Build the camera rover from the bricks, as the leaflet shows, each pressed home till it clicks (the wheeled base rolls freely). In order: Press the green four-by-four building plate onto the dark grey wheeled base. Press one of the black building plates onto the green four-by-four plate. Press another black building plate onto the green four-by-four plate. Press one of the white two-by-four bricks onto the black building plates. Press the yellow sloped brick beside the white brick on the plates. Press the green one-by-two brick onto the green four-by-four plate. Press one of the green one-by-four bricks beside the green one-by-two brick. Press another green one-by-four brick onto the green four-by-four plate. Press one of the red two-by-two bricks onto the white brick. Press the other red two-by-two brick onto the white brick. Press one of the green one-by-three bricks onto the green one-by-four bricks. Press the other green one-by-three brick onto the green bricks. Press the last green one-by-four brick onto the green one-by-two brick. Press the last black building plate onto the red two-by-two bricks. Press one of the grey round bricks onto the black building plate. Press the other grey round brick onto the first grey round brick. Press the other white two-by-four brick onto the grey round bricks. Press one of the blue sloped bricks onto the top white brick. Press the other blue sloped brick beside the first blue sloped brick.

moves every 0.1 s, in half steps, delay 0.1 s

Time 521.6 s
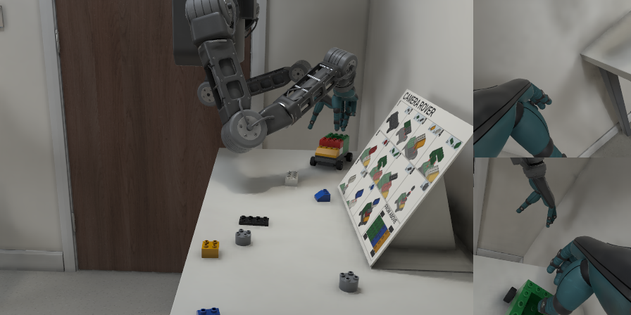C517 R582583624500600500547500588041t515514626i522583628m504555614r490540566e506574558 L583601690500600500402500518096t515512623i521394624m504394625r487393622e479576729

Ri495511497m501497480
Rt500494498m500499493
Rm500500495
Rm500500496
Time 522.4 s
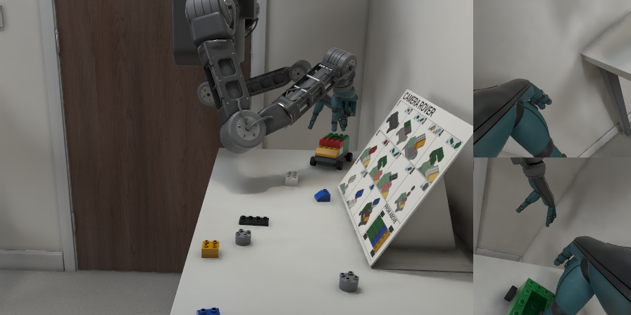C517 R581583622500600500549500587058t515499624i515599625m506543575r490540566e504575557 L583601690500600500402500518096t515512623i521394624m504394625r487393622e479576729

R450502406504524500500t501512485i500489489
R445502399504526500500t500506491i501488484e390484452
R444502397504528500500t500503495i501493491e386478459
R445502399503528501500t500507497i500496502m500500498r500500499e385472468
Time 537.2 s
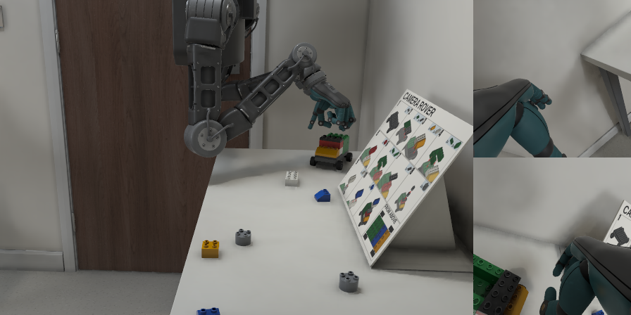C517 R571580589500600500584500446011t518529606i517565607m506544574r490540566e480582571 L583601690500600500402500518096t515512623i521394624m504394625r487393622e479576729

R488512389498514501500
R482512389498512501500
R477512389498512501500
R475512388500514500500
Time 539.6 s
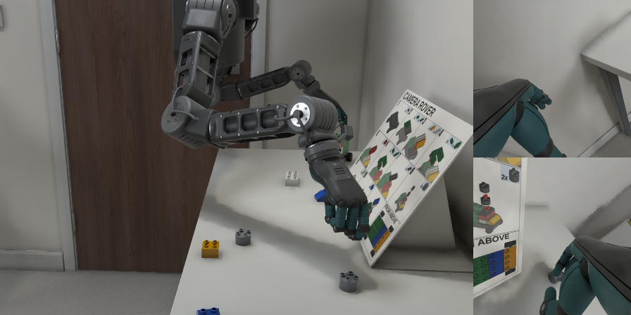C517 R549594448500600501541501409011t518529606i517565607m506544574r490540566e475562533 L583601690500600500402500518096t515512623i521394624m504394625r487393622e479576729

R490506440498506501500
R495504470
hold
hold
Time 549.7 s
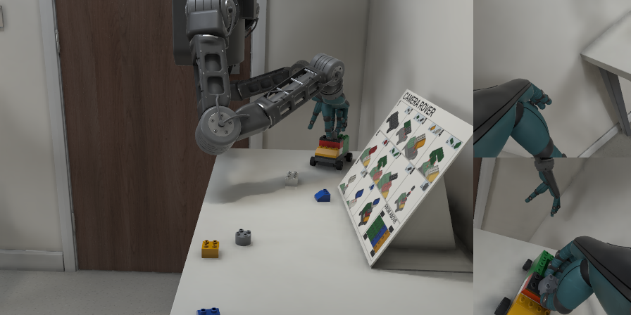C517 R572585608504600498550500587024t515527624i524565625m506566624r490543557e490570544 L583601690500600500402500518096t515512623i521394624m504394625r487393622e479576729

hold
hold
Rt501513497i499494498m500494498
Rt499500500i500499500m500499500
R500500500t500498500i500502500m500502500
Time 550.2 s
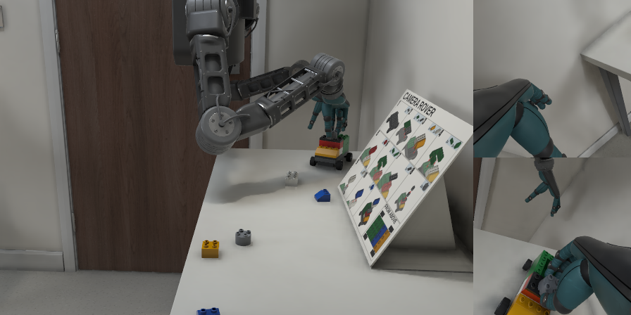C517 R572585608504600498550500587024t516527624i524565625m506566625r490543557e490570544 L583601690500600500402500518096t515512623i521394624m504394625r487393622e479576729

Rt500496500i500504500m500504500
Rt500491500i500511500m500511500r500499502
Rt500490500i499511500m500512500r500499505
Rt500493500m500507500r500499505
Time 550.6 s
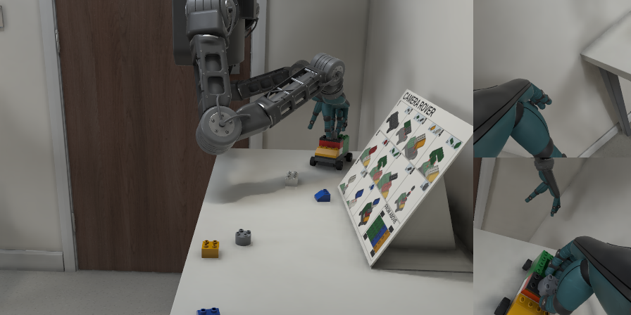C517 R572585608503600498550500587035t515522624i525571625m506571625r490543557e490570544 L583601690500600500402500518096t515512623i521394624m504394625r487393622e479576729

Rr500499505
Rr500499504
Rr500498504
hold
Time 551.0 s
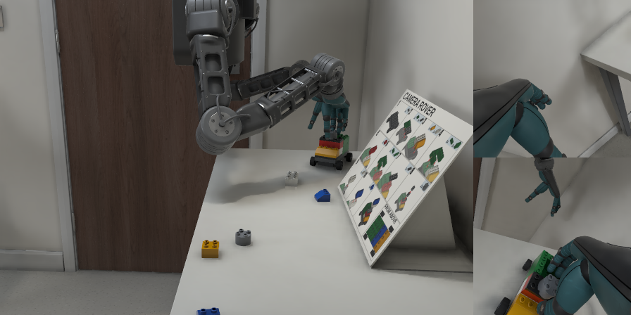C517 R572585608503600498550500587049t515515624i524579625m506578625r490541563e490570544 L583601690500600500402500518096t515512623i521394624m504394625r487393622e479576729

R499500498t500501500
R499496498
R500488500
R501474497
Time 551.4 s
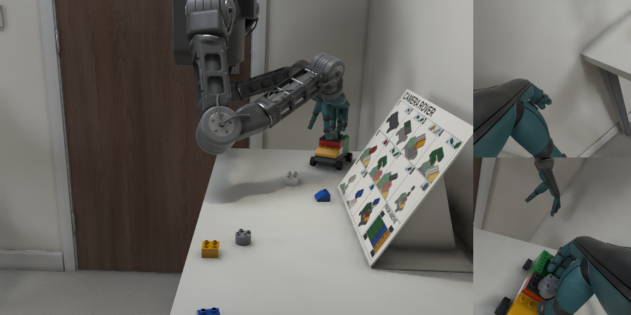C517 R572585607503600498550500587049t515515624i524579625m506578625r490540566e490570544 L583601690500600500402500518096t515512623i521394624m504394625r487393622e479576729

R498456494
R486456469500504500500e494492485
R470476432500506500500e451482467
R454498406501508502500e415470455
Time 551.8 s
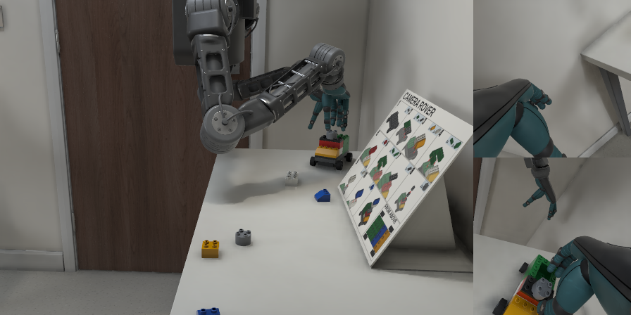C517 R571577605504600498550500586048t515515624i524579625m506578625r490540566e492569542 L583601690500600500402500518096t515512623i521394624m504394625r487393622e479576729

R449508398501508502500e398462455
R451514399501508502500e396462467
R453516398501510502500e399464480
R453516398500510500500e402468496
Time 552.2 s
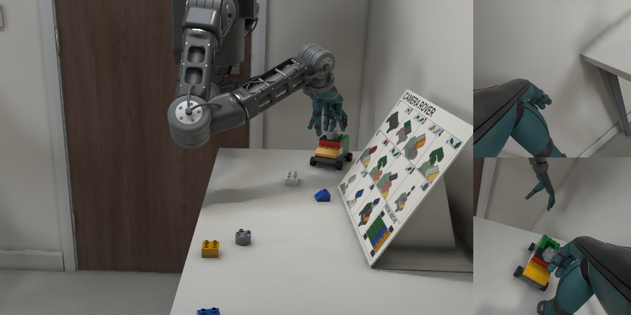C517 R562578585503600499555500583048t515515624i524579625m506578625r490540566e472562533 L583601690500600500402500518096t515512623i521394624m504394625r487393622e479576729

R451514399500508500500e410476510
R451514399499508503500e424484520
R451516399499510503500e433486525
R451516399501510502500e442488526
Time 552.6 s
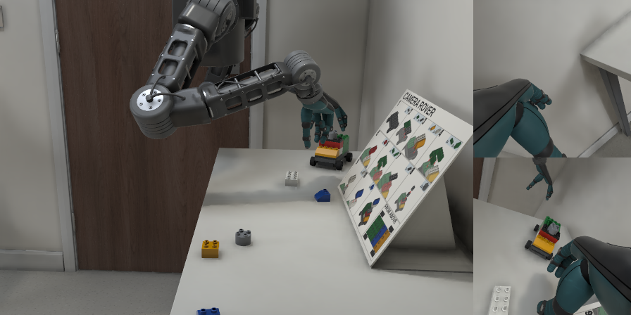C517 R552581564503600499560499580048t515515624i524579625m506578625r490540566e453557535 L583601690500600500402500518096t515512623i521394624m504394625r487393622e479576729

R451516399501508502500e453490524
R451516399499508503500
R452516401498508501500
R452514401500510500500
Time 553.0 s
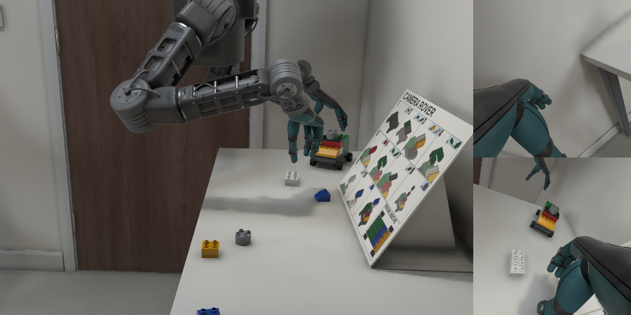C517 R542584542502600499565499576048t515515624i524579625m506578625r490540566e442555540 L583601690500600500402500518096t515512623i521394624m504394625r487393622e479576729

R452514401501510502500
R451514399499508503500
R453514398499508503500
R452516401501508502500
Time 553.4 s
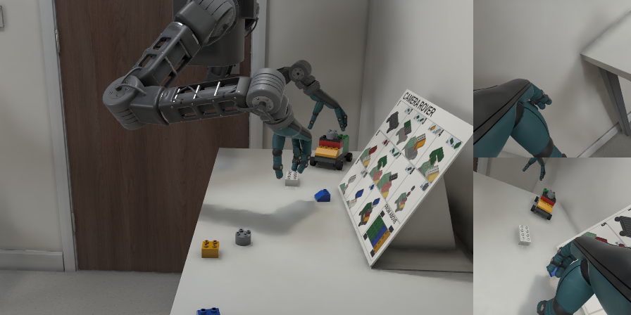C517 R532587521502600500570499571048t515515624i524579625m506578625r490540566e438553542 L583601690500600500402500518096t515512623i521394624m504394625r487393622e479576729

R452516401501508502500
R451514399499508503500
R451514399498510501500
R452514401498510501500
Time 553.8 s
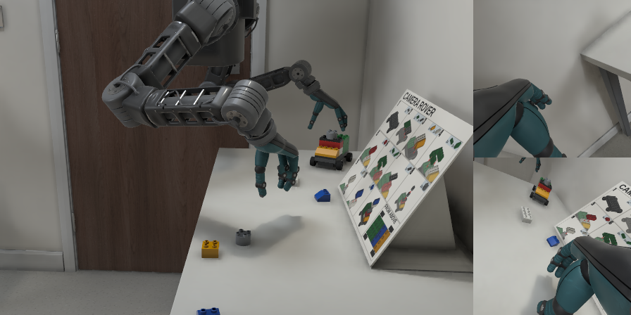C517 R522590500501600500574499567048t515515624i524579625m506578625r490540566e439551539 L583601690500600500402500518096t515512623i521394624m504394625r487393622e479576729

R452514401499508503500
R458512411499508503500
R467510429
R479506456498504501500
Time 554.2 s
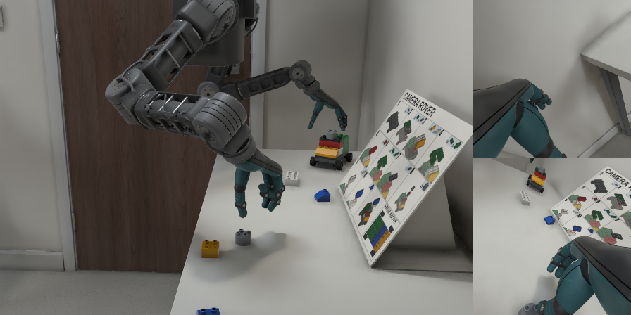C517 R512593479500600500578499562048t515515624i524579625m506578625r490540566e443548533 L583601690500600500402500518096t515512623i521394624m504394625r487393622e479576729

R491504482
hold
hold
hold
